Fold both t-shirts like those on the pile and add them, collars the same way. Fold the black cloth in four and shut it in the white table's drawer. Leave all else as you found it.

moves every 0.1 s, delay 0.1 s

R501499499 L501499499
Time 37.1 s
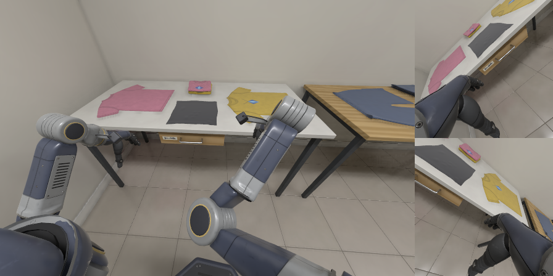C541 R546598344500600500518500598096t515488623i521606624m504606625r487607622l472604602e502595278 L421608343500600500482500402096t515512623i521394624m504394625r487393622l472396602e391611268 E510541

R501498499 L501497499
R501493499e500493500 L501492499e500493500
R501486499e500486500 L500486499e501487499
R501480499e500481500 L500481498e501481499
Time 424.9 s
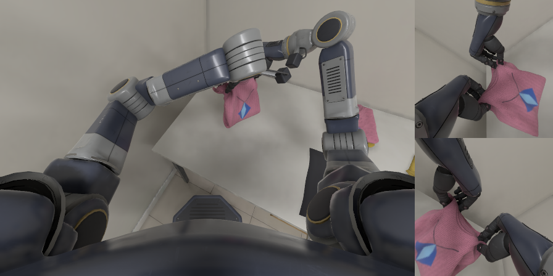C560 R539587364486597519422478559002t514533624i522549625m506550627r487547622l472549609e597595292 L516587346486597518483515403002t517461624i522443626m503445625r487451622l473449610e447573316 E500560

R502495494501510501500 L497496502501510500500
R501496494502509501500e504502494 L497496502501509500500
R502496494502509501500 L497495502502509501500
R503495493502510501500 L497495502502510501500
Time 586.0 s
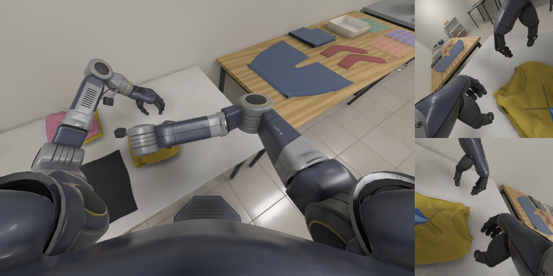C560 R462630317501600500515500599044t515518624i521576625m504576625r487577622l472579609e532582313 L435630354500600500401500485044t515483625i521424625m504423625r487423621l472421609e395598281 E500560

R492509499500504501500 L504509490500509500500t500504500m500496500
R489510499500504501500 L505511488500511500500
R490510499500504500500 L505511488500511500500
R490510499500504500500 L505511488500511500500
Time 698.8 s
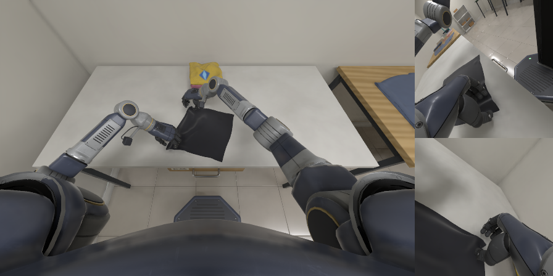C560 R475651381485599507410483540036t515522624i521572626m504572625r488572621l473575609e552601307 L454651322500600500401500514036t515479624i521428625m504428626r488427621l472426610e389603264 E500560

R501497499 L500498499
R501493499 L500494499e497494504
R501489499 L501490499
R501488499 L502488499
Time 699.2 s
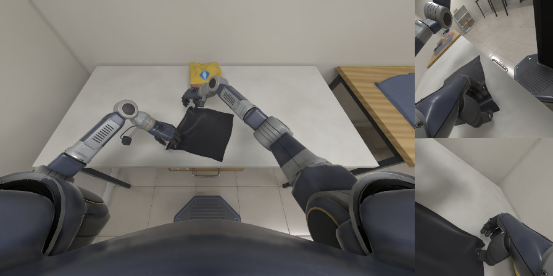C560 R475650381485599507410483540036t515522624i521572626m504572625r488572621l473575609e552601307 L454650322500600500401500513036t515479624i521428625m504428626r488427621l472426610e388602265 E500560

R502487498 L501487499
R501487498 L501487499
R502488499 L502488499
R508493497499499499500 L509493498500501501500
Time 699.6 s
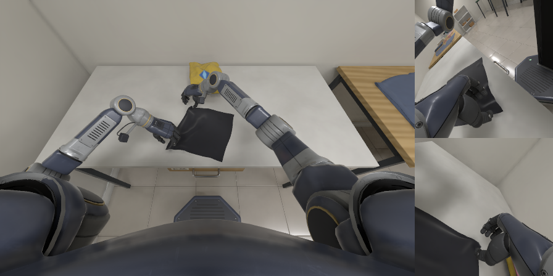C560 R475644381485599508410483540036t515522624i521572626m504572625r488572621l473575609e554600308 L454645322500600500401500513036t515479624i521428625m504428626r488427621l472426610e387600266 E500560

R514497495499498497500e508496502 L516497497500502501500
R517499495499497497500e510496502 L520499497500503500500
R518499495498497497500 L520499497500503500500
R518499495498497497500 L519499497500503500500
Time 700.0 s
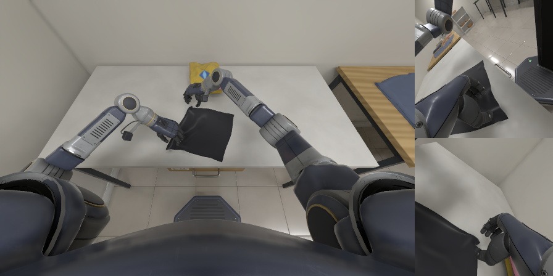C560 R480643380488599506408486537036t515522624i521572626m504572625r488572621l473575609e557599308 L460643322500600500401500516036t515479624i521428625m504428626r488427621l472426610e388600269 E500560

R516498495499497496500 L519499497500503500500
R517499495499497496500 L520499496500503500500
R517499495498497497500 L520499496500503500500e507498514
R517499495498498497500 L520499497500503500500
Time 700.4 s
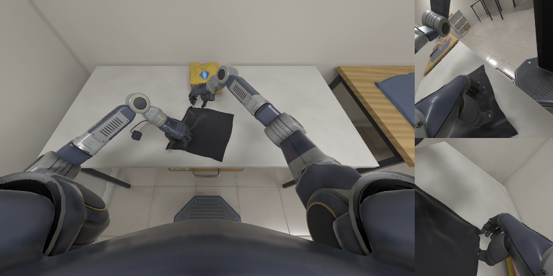C560 R488643378493600503406493533036t515522624i521572626m504572625r488572621l473575609e562598308 L469643321499600500402500521036t515479624i521428625m504428626r488427621l472426610e392600276 E500560

R516499495499498496500 L519499497500503500500
R517499495499497496500 L519499497500503500500
R516499495499497497500 L518499497
R510499496 L511499498501501500500
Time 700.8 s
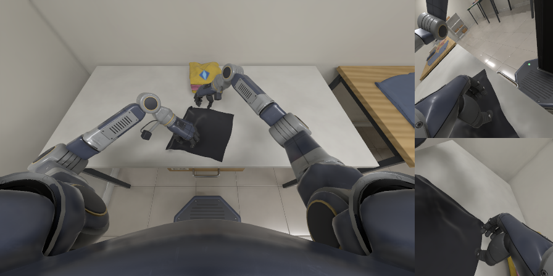C560 R494642377498600501405498530036t515522624i521572626m504572625r488572621l473575609e564598307 L476643320499600499403499526036t515479624i521428625m504428626r488427621l472426610e395600280 E500560

hold
hold
hold
R500504500t500502500i500498500m500499500r500498500l500498500 L501504499t500497500i500501500m500501500r500502500l501502500
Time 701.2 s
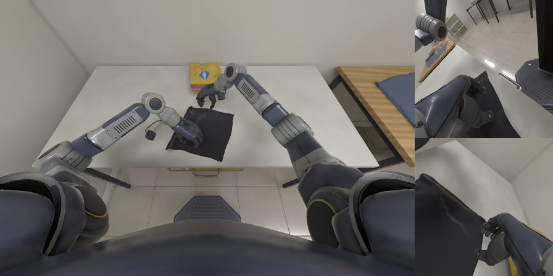C560 R497642376499600501404499529036t515522624i521572626m504572625r488572621l473575609e566598307 L479642320499600500404499526036t515479624i521428625m504428626r488427621l472426610e396600282 E500560

R501508500t500509498i500495499m500497499 L503509499500501499500t501491498i500504499m500503499
R502510500t500503500i500498500m500498500 L504510499t500497500i500501500m500502500
R502510500t500509498i500495499m500497499 L503510499t501492498i500504499m500503499
R502510500t500496501i500501500m500499500 L503510499500501500500t500504501i500500501m501500500
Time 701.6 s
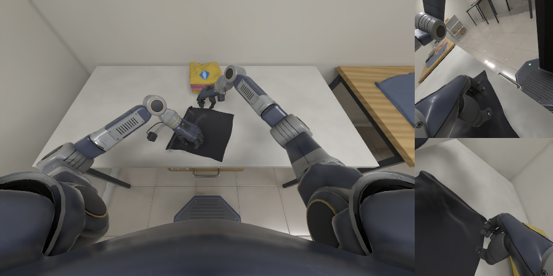C560 R497645376499600500404499529028t515527623i521569625m504570625r488570621l473573609e565599307 L480646320500600500404500527028t515473623i521430625m504430625r488429621l473427610e397602281 E500560

R502509500 L503510499499501499500m501500500e503502502
R501509500 L503510500t499505501m500499500
R501510500m500501500 L502510500
R502510500500500501500 L503510499
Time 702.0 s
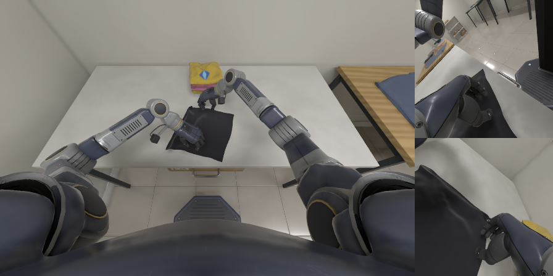C560 R498650377499600500404499529030t515524624i521570625m504569625r488570621l473573609e564600306 L481650320501600499404501528030t515476624i521430626m505430625r488429621l473428610e398603281 E500560

R502509500 L503509499500501499500
R501505500 L502505499
R500501499
hold
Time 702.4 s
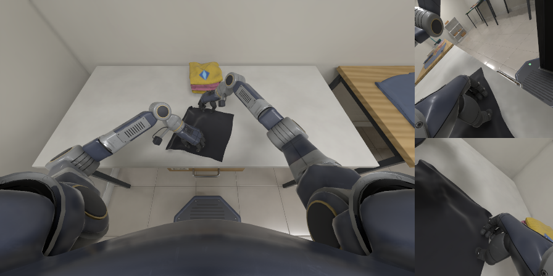C560 R498654377499600500404499529032t515524624i521570625m504570625r488570621l473573609e563601306 L482654320502600499404502529031t515476624i521430626m504430625r488429621l473428610e399605281 E500560

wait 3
R501499499
R502499499 L501499499
hold
hold
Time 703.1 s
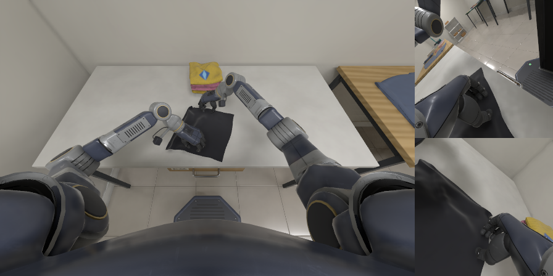C560 R499654377499600500404499529032t515524624i521570625m504570625r488570621l473573609e563601306 L482654320502600499404502529031t515476624i521430626m504430625r488429621l473428610e399605281 E500560

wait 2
R500501498 L500501499
L501502499
R500501499 L501503499
L500502499
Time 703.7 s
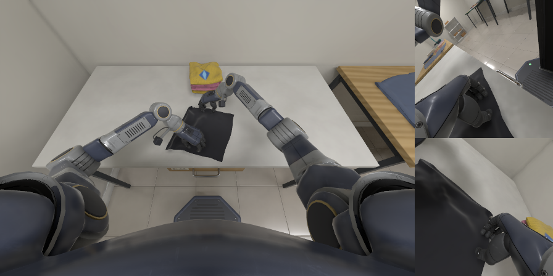C560 R498654377499600500404499529032t515524624i521570625m504570625r488570621l473573609e563602305 L482655320502600499404502529031t515476624i521430626m504430625r488429621l473428610e400605281 E500560

R500500499 L500502499
R501501499
Li500500499
hold
R500502499t499500500
hold
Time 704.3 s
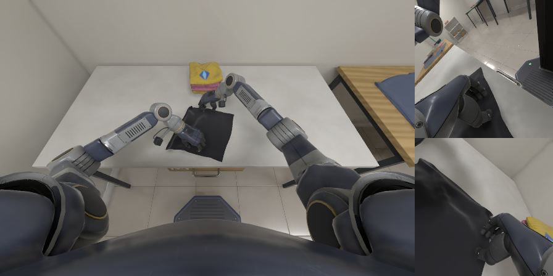C560 R498655378499600500404499529032t515523624i521570625m504570625r488570621l473573609e563601306 L482655320502600499404502529031t515476624i521430625m504430625r488429621l473428610e400605281 E500560

Lt501500501
L500502500t501500500i500499500r500503500l500502500
Rt500505500i500496500m500496500r500496500l500496500 Lt501490498i500503500m500502500r500505500l500505500
L500501500t502478494i500510498m500506499
Rm500496500r500496500l500495500 L500501499t503468488i499516496m500509498
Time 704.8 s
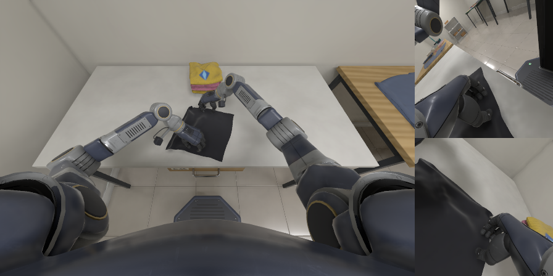C560 R498655378499600500404499529031t515524624i521569625m504569625r488569621l473572609e562601306 L482655320502600499404502529029t515475624i521430625m504430625r488432621l473430610e400605282 E500560

Rt500505500i500496500m500496500r500496500l500495500 Lt503473488i499515495m500509497r500503500l500503500
Rm500496500r500496500l500495500 L500500499t502484493i500511497m500507498r500504500l500504500
R501501498t500504500i500496500m500496500r500496500l500494500 Lt498518508i501495503m500499502r500503500
Rt500505500i500496500m500496500r500496500l500494500 Lt498516509i501497503m500499503r500505500l500506500
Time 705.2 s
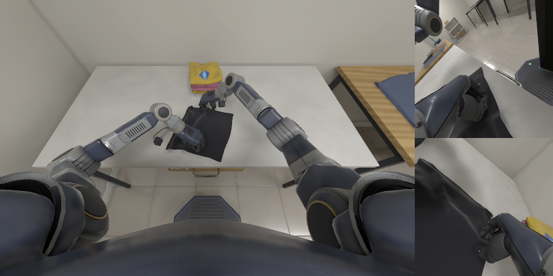C560 R498655378499600500404499529020t515529624i521563625m504563625r488563621l472564609e563601306 L482655320502600499404502529000t517449616i521441623m504441622r488437621l473435610e400606281 E500560

Rt500505500i500496500m500496500r500496500l500494500 Lt498512507i500499502m500500503r500505500l500506500
R500502499t500505500i500496500m500496500r500496500l500494500 Lt500501502i500501501m500503501l500506500
Rt500505500i500496500m500496500r500496500l500494500 Lt500497500i500503500m500505500r500505500l500506500
Rt500506500i500496500m500496500r500496500l500494500 L500502500t500496500i500504500m500505500r500505500l500506500
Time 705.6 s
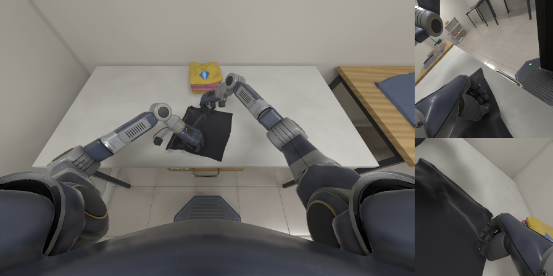C560 R498655378499600500404499529012t515533625i521559625m504559625r488559621l472558610e563601306 L482655320502600499404502529006t515462624i521441625m504441625r488442621l473441610e400606281 E500560

Rt500506500i500496500m500495500r500496500l500494500 L500503500t500496500i500504500m500505500r500505500l500506500
Rt500506499i500495500m500495500r500495500l501495500 Lt500496500i500504500m500505500r500505500l500506499
Rt500506499i500495500m500495500r500495500 Lt500495500i500504500m500506500r500505500
Rt500506500i500495500m500495500r500495500 L500502500t500494499i500504500m500506499r500505500
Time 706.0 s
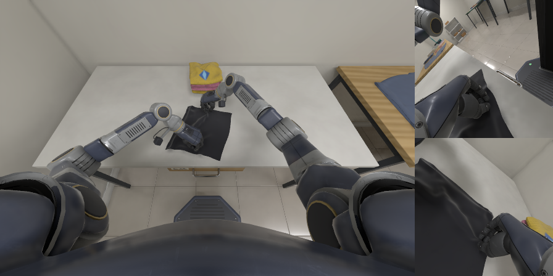C560 R498655378499600500404499529001t515538625i521555625m504554625r488554621l472550610e562601306 L482655320502600499404502529000t515460625i521445625m504445626r488448622l472449610e400606281 E500560

Rt500503500i500494499m500495500r500495500 Lt500493499i500505500m500501499r500504500
Rt500504499i500497499m500499500 Li500505499
Rt502518493i499489496m501495497 Lt500494499m500501500
Rt504532486i498483493m501492495 Lt502484493i499509496m501506498
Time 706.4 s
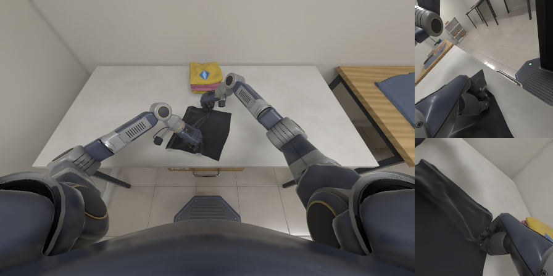C560 R498654378498600501404498529000t515537626i521551626m504550626r487547622l473549610e562601306 L482655320502600499404502529000t515457625i522448626m504448625r488453622l472451609e400605281 E500560

R502502498t505540479i498479490m501489494 Lt504472485i498516492m501510496
Rt505539480 L500502499t505464481i497521490m501512494
R501502499i494482491 L499502499t505467483
Ri496480490
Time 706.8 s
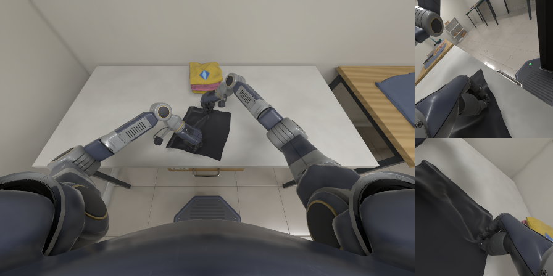C560 R498655378498600500404498529000t514541625i523550626m504550626r487547621l473549610e563602306 L482655320502600499404503529000t514451623i522448626m504450625r488453622l472451609e400605281 E500560

hold
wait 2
R501503499
hold
R501502499
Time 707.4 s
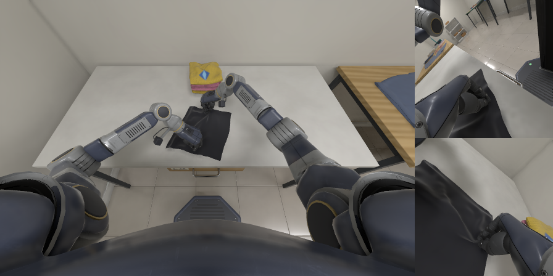C560 R498655378498600500404498529000t514541625i522550626m504551626r487547621l473549610e562602306 L482655320502600499404503529000t514450623i522449626m505450625r488453622l472451609e400606281 E500560

hold
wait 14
R500498499 L499497499
R499493499 L499493499
R498489499 L500489499m500512494
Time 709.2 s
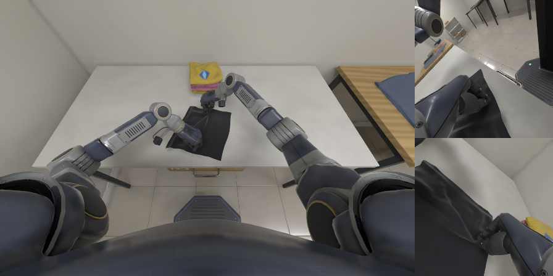C560 R498654378499600500404499529000t514542625i522551626m504551626r487547621l473549610e563601306 L482654320502600499404502529000t514450623i522449626m505450626r488453622l472451609e400605281 E500560

R499487498 L500488498
R499487498 L500488498
R499487499 L499488499t501507501i499501499m500500499r500496500l500496500
R498488499 L499488500i499500500m499499500
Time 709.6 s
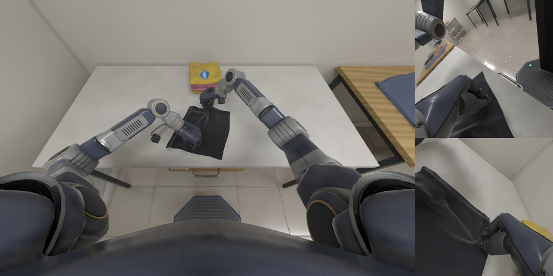C560 R497649377499600500404499529000t514542625i522551626m504551626r487547621l473549610e563600306 L482649320502600499404502529000t514450623i522449626m504450626r488453622l472451609e399604282 E500560

R498488499 L500488499t500504500i500501500
R498488499 L500489499t500499498i500503499m499500500
R499489499 L500490499t500500499
R500493499 L500493499
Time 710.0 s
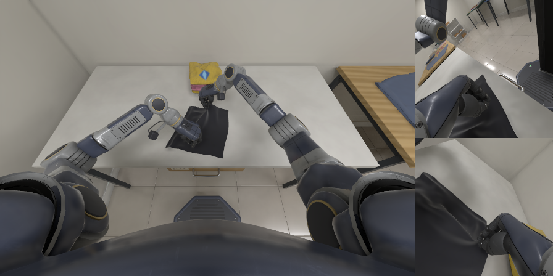C560 R497644377499600500404499529000t514542625i522551626m504551626r487547621l473549610e564599307 L481644320502600499404502529000t514455623i523448626m503450625r488449622l472447609e398602282 E500560

R500497499 Lt500499499
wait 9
Li500501500
hold
L501501499501499500500t500502500i500499500m500498500r500497500l500498501
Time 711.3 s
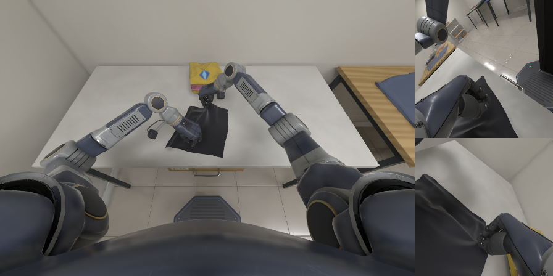C560 R496643377499600500404499529000t514542625i522551626m504551626r487547621l473549610e564598307 L481643320502600499404502529000t513455622i523448626m503450625r488449622l472447609e398602283 E500560

L500504500501498500500t500512501i501490501m499491501r499488501l498491501
L500507500500498501500t500522501i501481501m500477503r500484501l499485501e499499499
L500507500500498501500t500522501i501480501m500481501r500482500l500485500
L500506500501497500500i499486500m502488499l501489500
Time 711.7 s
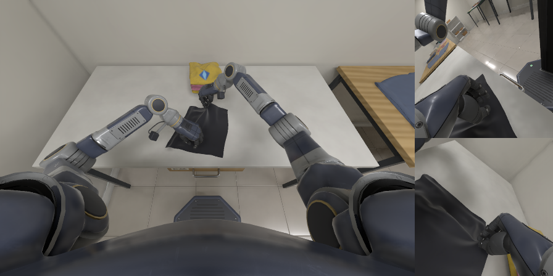C560 R496643377499600500404499529000t514542625i522551626m504551626r487547621l473549610e564598307 L481645320501600499404501527020t513470624i524435627m502435627r487436623l471435610e398602282 E500560

L500507500501497500500t501506500i498494499m501496498r500493499l501492499
L500507500500498501500m501498499l501495499
L500507500500498501500i499500499
L500507500501498500500t501500501i499501499
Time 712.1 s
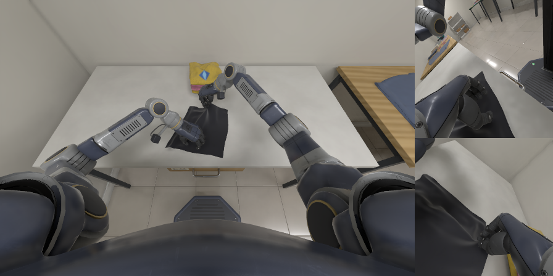C560 R496643377499600500404499529000t514542625i522551626m504551626r487547621l473549610e564598307 L481649321501600500403501523038t514480624i522426626m504427625r487427621l472425609e398604281 E500560

L500506500501497500500t501499501
L500506500
L501507500500499500500
L501507500500499501500
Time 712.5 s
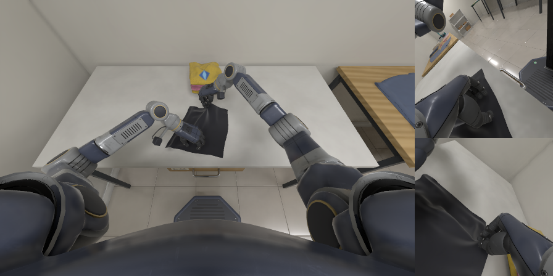C560 R496643377499600500404499529000t514542625i522551626m504551626r487547621l473549610e564598307 L481652321501600501402500520037t515479624i521427625m504427626r487426621l472425609e398605279 E500560

L500506500500498501500
L500504499
hold
hold
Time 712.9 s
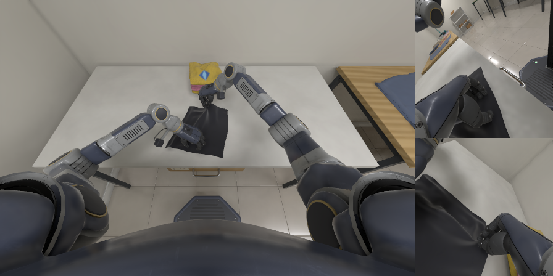C560 R496643377499600500404499529000t514542625i522551626m504551626r487547621l473549610e564598307 L481654321500600500402500518037t515479625i521427625m504427626r487426621l472425609e399606279 E500560

hold
L500500499
hold
L501501499
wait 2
L500500499
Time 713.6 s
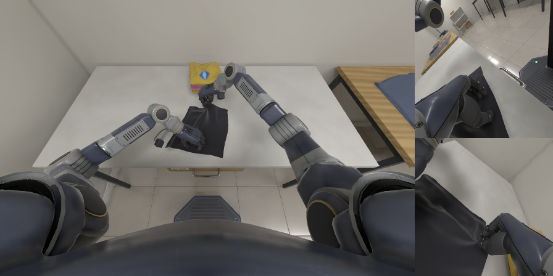C560 R496643377499600500404499529000t514542625i522551626m504551626r487547621l473549610e564598307 L481655321500600500402500518037t515479625i521427625m504427626r487426621l472425609e399606278 E500560

L500501499
hold
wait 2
L500501500500500499500
hold
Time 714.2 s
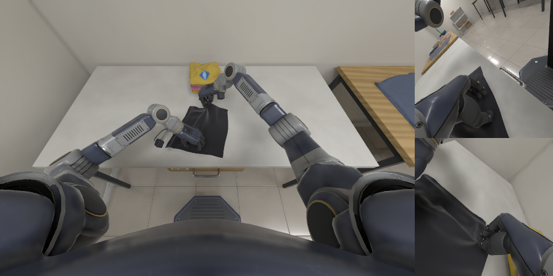C560 R496643377499600500404499529000t514542625i522551626m504551626r487547621l473549610e564598307 L481655321500600500402500518037t515479625i521427625m504427625r487426621l472425609e399606278 E500560

hold
Lt500501500
hold
Lt499501500
Li500499500
L500501499
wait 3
Lt500495500i500504500m500505500r500505500l500506500
Lt500492500i500508500m500508500r500508500l500505500
Lt501486497i500506499m500504499r500505500l500505500
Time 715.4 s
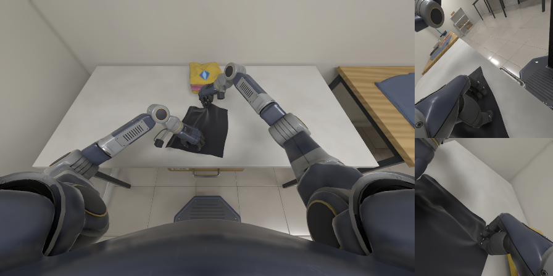C560 R496643377499600500404499529000t514542625i522551626m504551626r487547621l473549610e563598308 L481655322501600500402501518036t515479624i521427625m504428625r487427621l472426609e399607278 E500560

Lt502473491i500513496m500507497r500505500l500504500
Lt504467486i499517494m500509496r500504500l500505500
Lt503476490i499514496m500508498
Lt502487494m500505499r500503500l500503500
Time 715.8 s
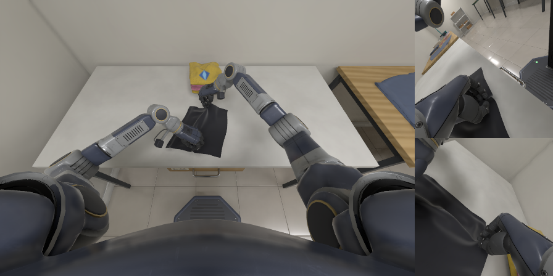C560 R496643377499600500404499529000t514542625i522551626m504551626r487547621l473549610e563598307 L481655321501600500402501518000t517454618i521441622m504438623r487435622l472433609e399607278 E500560

L501500499t502486494i500511497m500505500r500503500l500503500
L501501499t502487494i500512497r500504500l500504500
Lt501490496i500510497r500504500l500504500
Lt500494498i500508498r500504500l501504500
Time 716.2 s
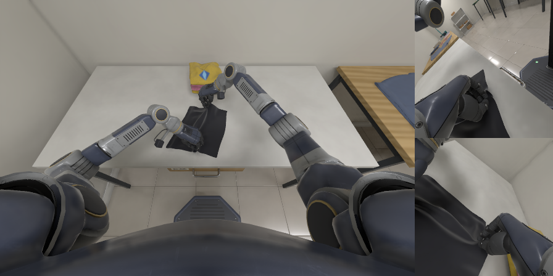C560 R496643377499600500404499529000t514542625i522551626m504551626r487547621l473549610e564598307 L481655322501600500402501518000t517453619i521440624m504441624r487439622l472437609e399607278 E500560

Lt500498500i500505499m501502500
Lt499502502i500503500m501501500
Lt499505502i500502500r500501500l500501500
Lt499505502i500501500r500501500l500501500
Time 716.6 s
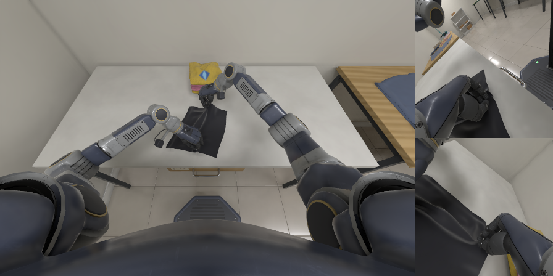C560 R496643377499600500404499529000t514542625i522551626m504551626r487547621l473549610e563598307 L481655322501600500402501518000t517455620i521441624m504441624r487443622l473441609e399607278 E500560

Lt499506502i500499500m500500501
Lt499505502i500498501r500501500l500501500
Lt500504502m499499501
Lt500503501
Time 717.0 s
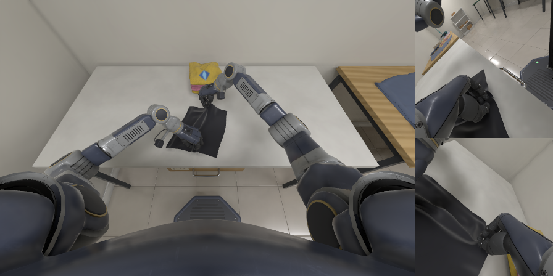C560 R496643377499600500404499529000t514542625i522551626m504551626r487547621l473549610e563598308 L481655322501600500402501518005t515462623i521442624m505442625r487444622l473442609e399607278 E500560

Lr500501500l500501500
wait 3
Lt501495499i500502500m500501500
Lt502484495i500507498m501504499
L499501499t503473488i499513495m501507497
Lt503473486i499515494m501508497r500501500l500501500
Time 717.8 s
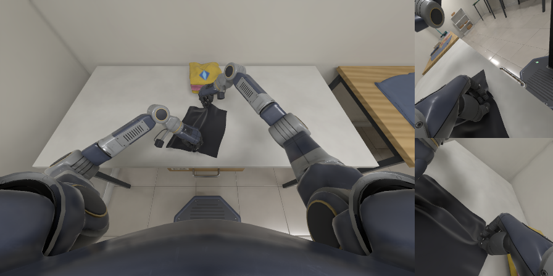C560 R496643377499600500404499529000t514542625i522551626m504551626r487547621l473549610e563598308 L481655322501600500402501518000t516459622i521444624m504443625r487445622l473443609e399607278 E500560

Lm500508497r500502500
L500501499t504474486i500516494l500502500
L500502499t504473485m500508496
Lm501509496r500501500
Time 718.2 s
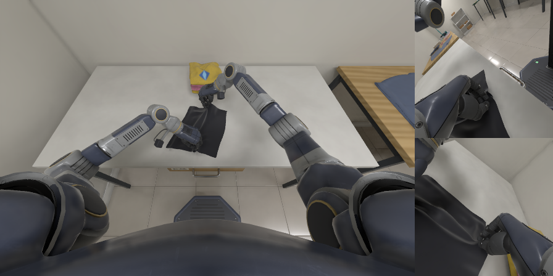C560 R496643377499600500404499529000t514542625i522551626m504551626r487547621l473549610e564598308 L481655322501600500402501518000t516457622i521444624m504444625r487447622l472444609e399607278 E500560

L500502499i498516493l500501500
Lr500501500
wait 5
L500499499500500500500
L500496499
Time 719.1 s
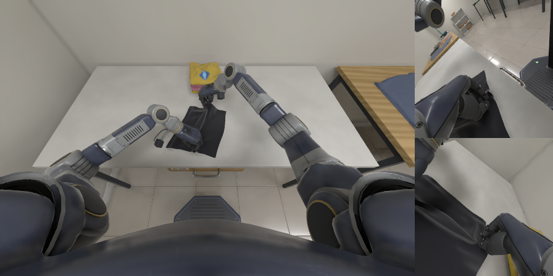C560 R496643377499600500404499529000t514542625i522551626m504551626r487547621l473549610e563598308 L481655322501600500402501518000t517457622i522444624m505445624r487448622l472446609e399607278 E500560

L500492499
L500489498
L500488497
L500488498
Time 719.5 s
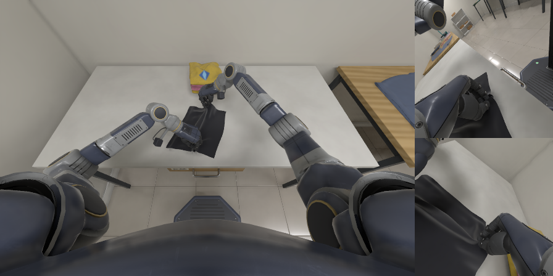C560 R496643377499600500404499529000t514542625i522551626m504551626r487547621l473549610e564598307 L481652321501600500402501518000t517457622i522444624m505445624r487448622l472446609e398606278 E500560

L501488499t503473486
L501489499
L500489498
L500488498i498517493r500501500l500501500
